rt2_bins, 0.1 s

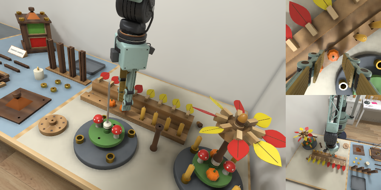R 814 11 74, 0 0 -100, -71 -71 0, 46. Camera 303 -232 512, 77 26 -58, 42 -90 15

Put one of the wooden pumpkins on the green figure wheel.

0 129 128 124 128 128 128 188
